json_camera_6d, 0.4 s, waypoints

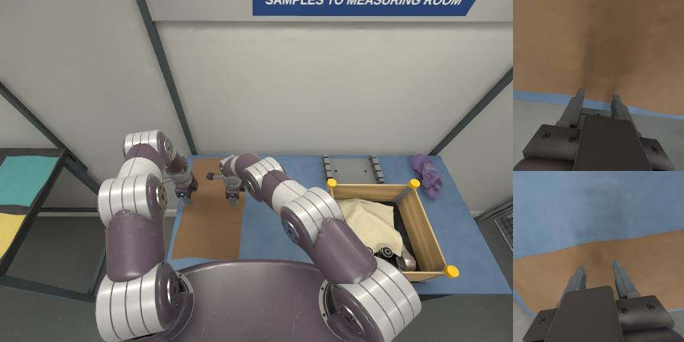R -90 110 1009, 0 56 83, -4 83 -56, 50. L -275 107 1011, 0 56 83, -4 83 -56, 51. Base. Head 0 56. Camera 956, 0 -56 -83
{"right": {"position": [-0.090, 0.110, 1.009], "rotation": [0.999, 0.034, -0.018, -0.038, 0.825, -0.563], "gripper": 0.050}, "left": {"position": [-0.275, 0.107, 1.011], "rotation": [0.999, 0.035, -0.020, -0.040, 0.825, -0.563], "gripper": 0.051}, "base": [0.000, 0.000, 0.000], "head": [0.000, 0.977]}

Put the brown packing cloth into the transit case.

{"right": {"position": [-0.092, 0.135, 1.047], "rotation": [0.999, 0.031, -0.022, -0.038, 0.822, -0.568], "gripper": 0.050}, "left": {"position": [-0.278, 0.131, 1.046], "rotation": [0.999, 0.041, -0.026, -0.048, 0.824, -0.564], "gripper": 0.051}, "base": [0.000, 0.000, 0.000], "head": [0.001, 0.977]}
